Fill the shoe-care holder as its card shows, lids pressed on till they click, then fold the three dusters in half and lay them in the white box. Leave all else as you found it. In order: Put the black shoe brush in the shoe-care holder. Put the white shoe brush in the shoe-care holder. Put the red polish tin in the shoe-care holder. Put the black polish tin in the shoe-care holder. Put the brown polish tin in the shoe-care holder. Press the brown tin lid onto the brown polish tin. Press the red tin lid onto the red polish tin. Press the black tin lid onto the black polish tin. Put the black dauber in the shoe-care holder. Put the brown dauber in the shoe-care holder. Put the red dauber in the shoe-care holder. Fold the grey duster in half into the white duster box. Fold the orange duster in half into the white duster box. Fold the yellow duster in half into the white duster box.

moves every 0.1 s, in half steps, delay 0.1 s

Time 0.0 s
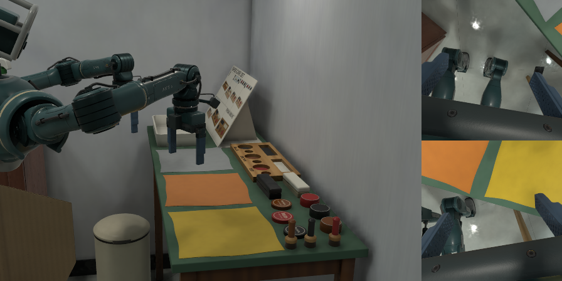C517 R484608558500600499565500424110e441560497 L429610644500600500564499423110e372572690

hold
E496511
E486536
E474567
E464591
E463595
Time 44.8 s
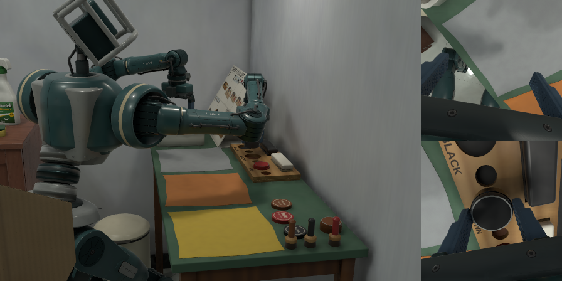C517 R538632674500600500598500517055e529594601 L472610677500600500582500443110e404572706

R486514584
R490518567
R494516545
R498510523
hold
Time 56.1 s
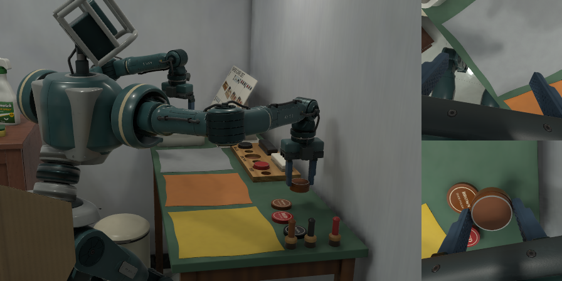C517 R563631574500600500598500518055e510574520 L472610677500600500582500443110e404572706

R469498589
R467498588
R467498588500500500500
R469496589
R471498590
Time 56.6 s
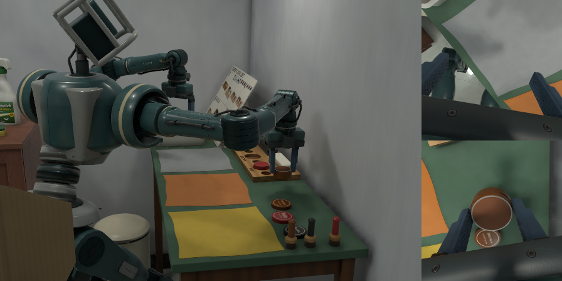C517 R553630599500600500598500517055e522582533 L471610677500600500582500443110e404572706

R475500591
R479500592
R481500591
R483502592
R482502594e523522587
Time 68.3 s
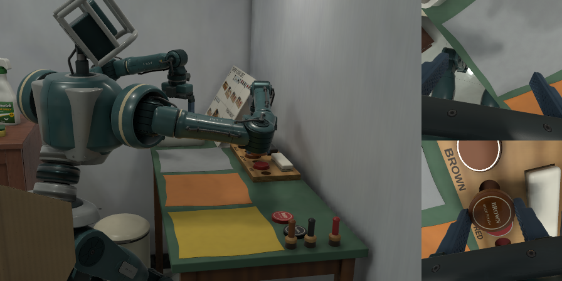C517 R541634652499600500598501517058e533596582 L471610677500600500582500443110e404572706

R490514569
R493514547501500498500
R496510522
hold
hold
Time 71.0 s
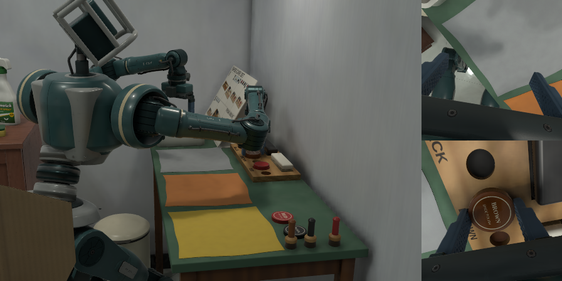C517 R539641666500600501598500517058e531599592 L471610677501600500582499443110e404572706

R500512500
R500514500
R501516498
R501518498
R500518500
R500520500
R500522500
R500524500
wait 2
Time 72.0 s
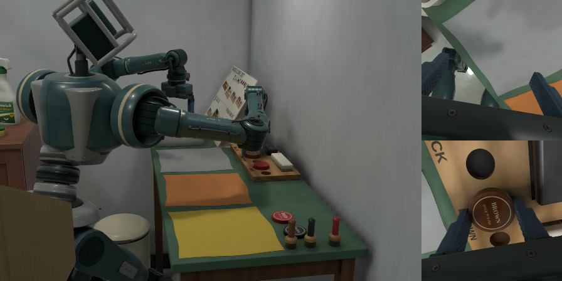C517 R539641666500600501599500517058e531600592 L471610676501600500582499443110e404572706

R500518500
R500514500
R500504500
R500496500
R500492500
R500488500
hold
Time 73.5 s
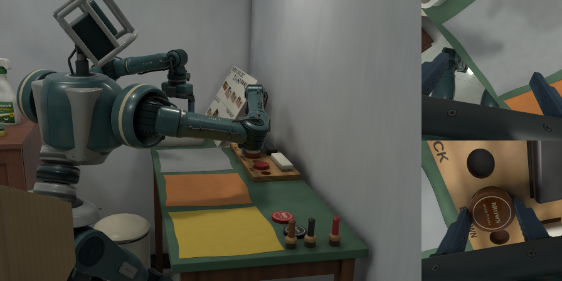C517 R539640666500600500598500517058e531599592 L472610677500600500582499443110e404572706

hold
R500502500
hold
hold
R500500500500500500511
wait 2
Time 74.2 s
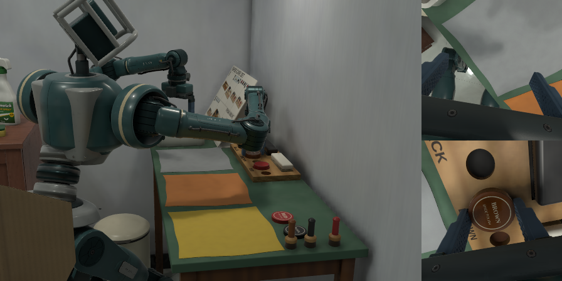C517 R539641666500600500598500517058e531600592 L471610677500600500582499443110e404572706

hold
hold
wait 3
R501480498
R500460496
R502448482
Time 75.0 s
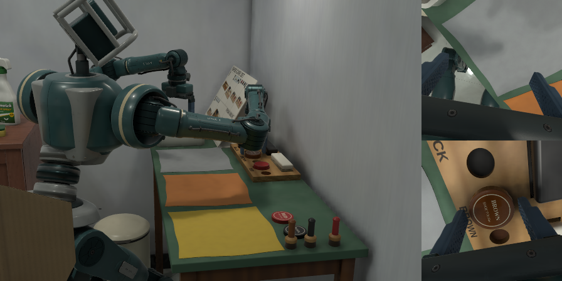C517 R539639665500600500598500517069e531599592 L472610677500600500582499443110e404572706

R504454461
R509472435
R512490417
R513500407
R513500407e501484406
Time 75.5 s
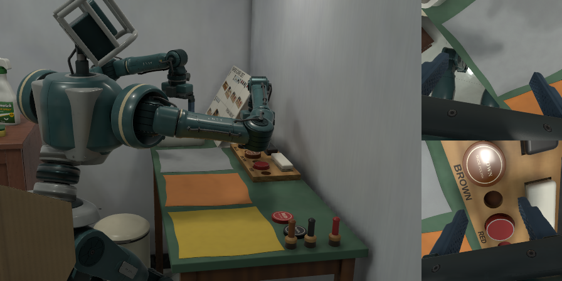C517 R541631650501600500599499517069e533596581 L472610677500600500582499443110e404572706

R515500407
R513500407
R513500407
R513498407
R514498409
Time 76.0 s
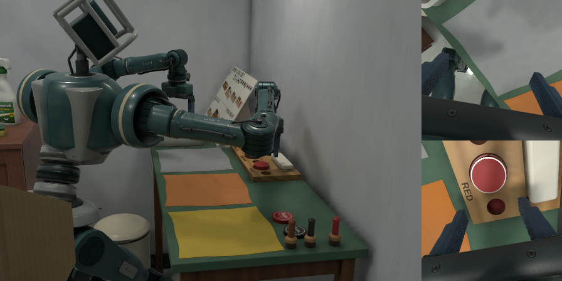C517 R545630626501600500598499517069e531591556 L472610677500600500582499443110e404572706

R512500409
R511502406
R508502405
R505504406
R502504407
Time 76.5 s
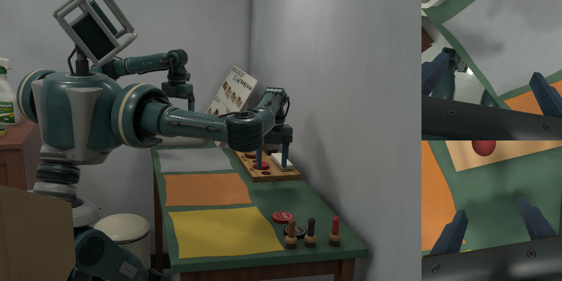C517 R548630601501600500598499517069e522581533 L472610677500600500582499443110e404572706

R501506406e440462437
R501506406
R502504407
R501506406
R501506406
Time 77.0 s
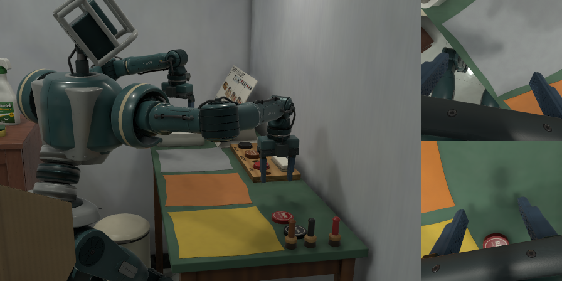C517 R549632576500600500598500518069e506571517 L472610677500600500582499443110e404571706

R501506406
R502514409
R503522416
R503526435
R501522456500500500500
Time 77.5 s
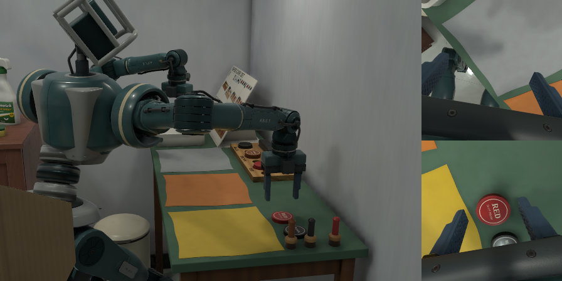C517 R549635553500600500598500518069e491565509 L471610677500600500582499443110e404572706

R501514479
hold
R500500500
hold
R500500500500500500496
R500510500
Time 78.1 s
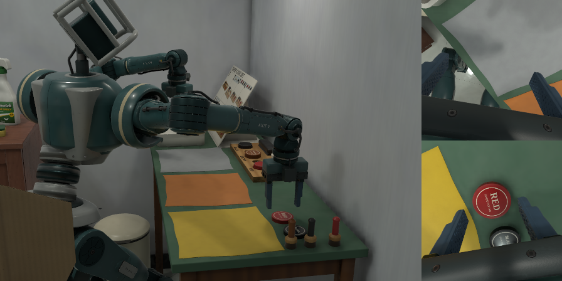C517 R549638549500600500598500518069e489564508 L471610677500600500582499443110e404571706

R500520500
R500530500
R501534498e506512500
R501530498
R500522500
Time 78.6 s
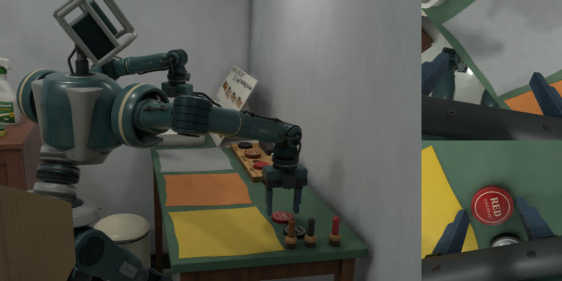C517 R549643548500600500598500518065e490566508 L471610677500600500582499443110e404572706

hold
hold
R500500500
R500500500500500500460
R500500500500500500460
R500500500500500500460
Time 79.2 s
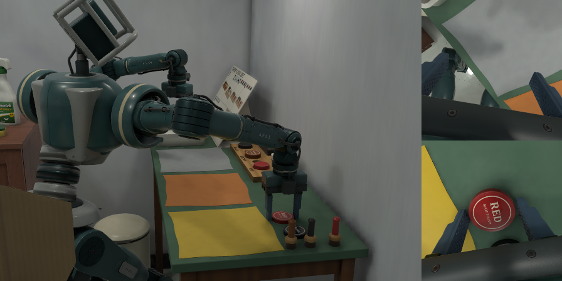C517 R549646548500600500598500518064e491567508 L472610677500600500582499443110e404572706

R500500500500500500490
R500500500500500500490
R500500500500500500490
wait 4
R502480501
R502458505
R501448522
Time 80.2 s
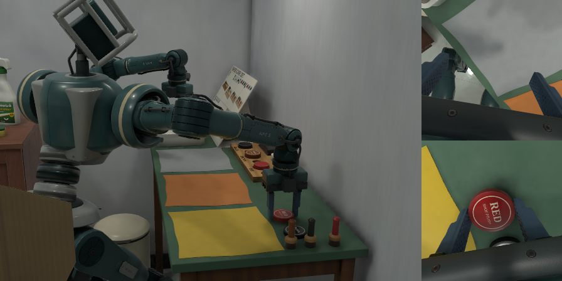C517 R550643549500600500598500518058e490566508 L472610677500600500582500443110e404572706

R501452539
R500468564
R499484583
R498494593
R499496594
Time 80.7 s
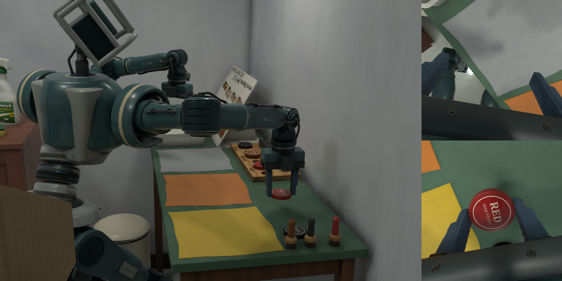C517 R549635564500600500598500518058e495566511 L471610677500600500582500443110e404572706

R499496594
R499496596
R499496596
R499496594
R498496593
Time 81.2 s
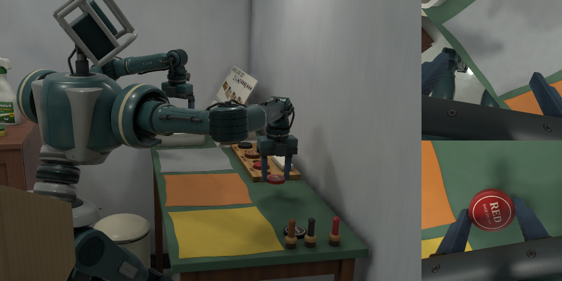C517 R549634589500600500598500518058e511573521 L472610677500600500582500443110e404572706

R497498595500500500500
R497498595
R492498595
R491500595
R489502594e535532583
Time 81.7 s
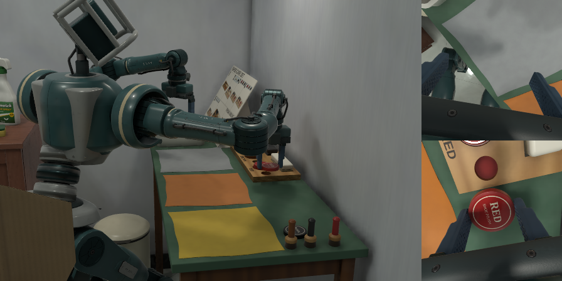C517 R547633614500600500598500517058e526586540 L472610677500600500582500443110e404572706

R489506592e528528585
R489508588e521526580
R490514569
R493514547
R495508524
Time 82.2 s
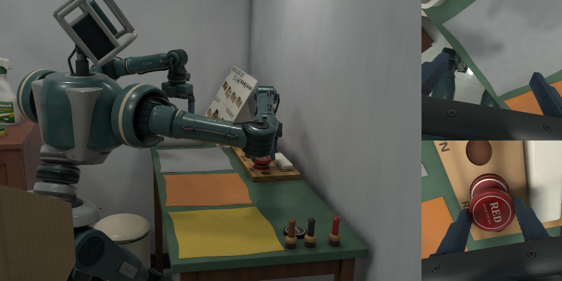C517 R544636635500600500598500517058e532594561 L472610677500600500582500443110e404572706

hold
R500500500
hold
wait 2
R500502500
R500506500
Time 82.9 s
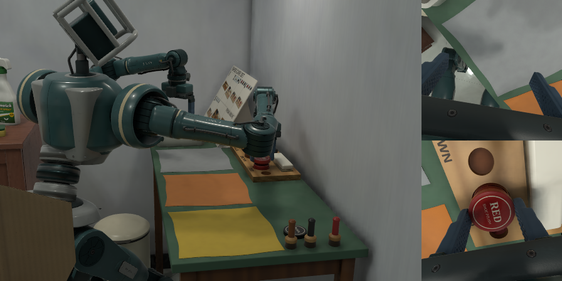C517 R544636637500600500598500517058e533595564 L472610677500600500582499443110e404572706

R500508500
R500508500
R500508500
R500506500
R500504500
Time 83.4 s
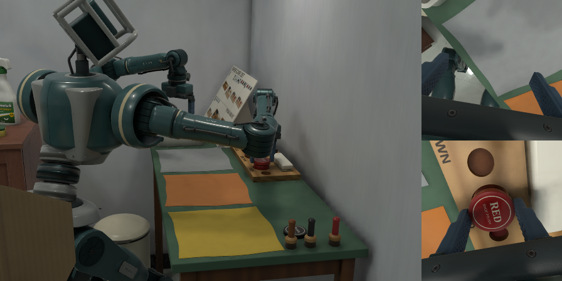C517 R544638637500600500598500517058e533595564 L471610677500600500582499443110e404572706

R500504500
R500506500
R500506500
R500504500
R500504500
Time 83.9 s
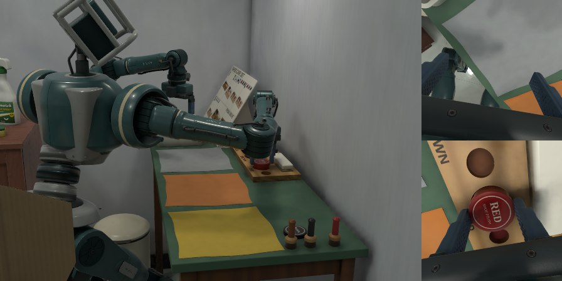C517 R544639637500600500598500517058e533595564 L472610677500600500582499443110e404572706

R500506500
R500506500
R500504500
R500504500
R500506500
R500508500
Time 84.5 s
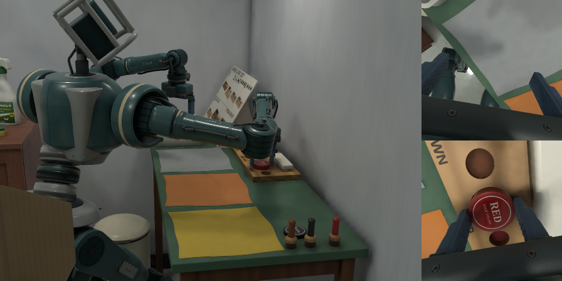C517 R544641637500600501598500517058e533596563 L471610677501600500582499443110e404572706

R500510500
R500512500
R500514500
R500516500
R500518500
R500518500
R500520500
R500522500
R500524500
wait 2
R500518500
R500512500
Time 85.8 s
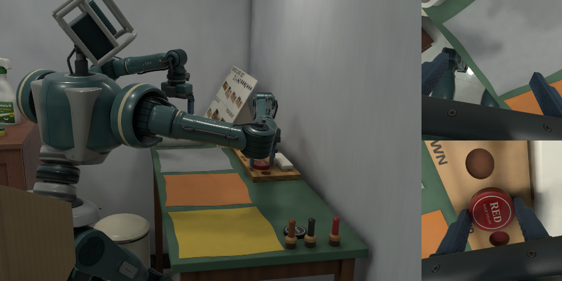C517 R544641637500600501598500517058e532596563 L471610677501600500582499443110e404572706

R500506500
R500502500
R500500500
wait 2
R500500500500500500511
hold
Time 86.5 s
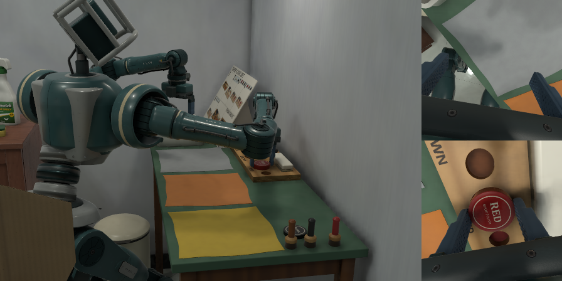C517 R544641637500600500598500517058e532596564 L471610677500600500582499443110e404572706

hold
hold
hold
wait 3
R500480500
R500458496
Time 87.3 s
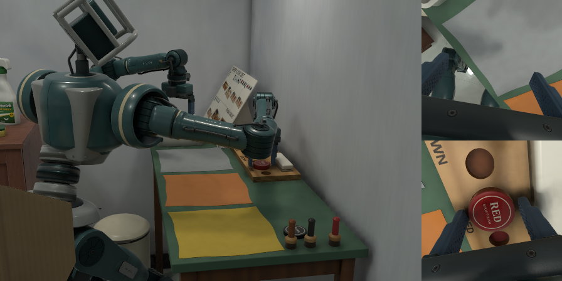C517 R544641637500600500598500517069e532596563 L472610677500600500582499443110e404572706

R501448479
R505454459500500500496
R507472434
R510488416
R509498405
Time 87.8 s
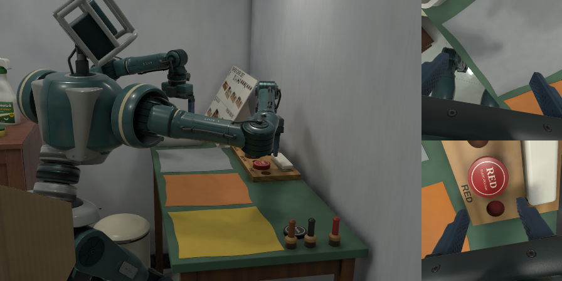C517 R545630627500600500598500517065e532592557 L471610677500600500582499443110e404572706

R509500405
R509500405
R509500405
R508502405
R508504405e446462433
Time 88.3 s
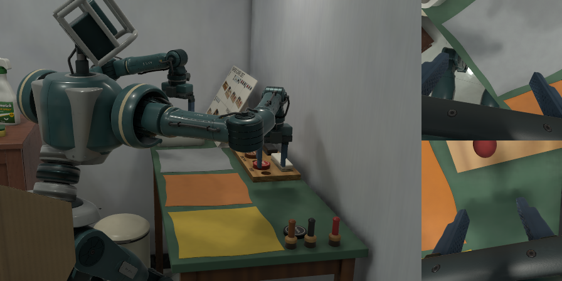C517 R548630601500600500598500518065e522581533 L472610677500600500582499443110e404572706

R508506405e442466438
R508504405e441464446
R508504405
R508504405
R508506405
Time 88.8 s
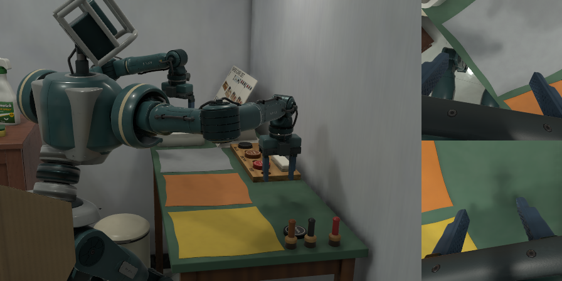C517 R550631576500600500598500518065e506571517 L471610677500600500582499443110e404572706

R508506405
R509504405
R507504407
R507504407
R508506405e462502482
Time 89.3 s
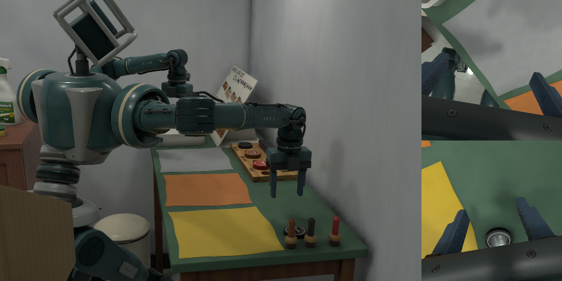C517 R552632551500600500598500518065e492566509 L472610677500600500582499443110e404572706

R509516407
R508524415
R505524434
R504520455
R502512477
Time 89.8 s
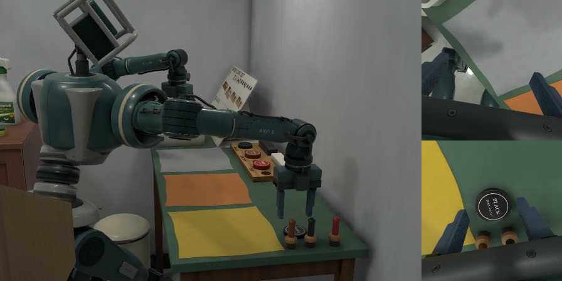C517 R554637530500600500598500518065e485566506 L471610677501600500582499443110e404572706

hold
hold
hold
R500510500
R500520500
R502530501
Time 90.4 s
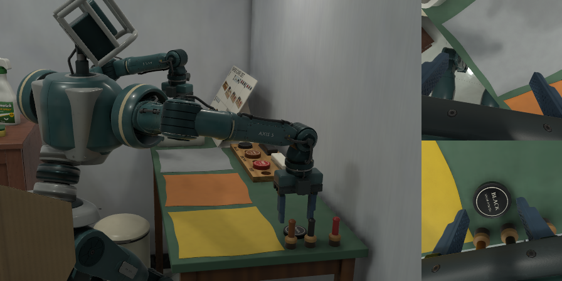C517 R554638528500600500598500518065e484567505 L471610677500600500582499443110e404572706

R502534501
R500532500
R500522500
R502510501
hold
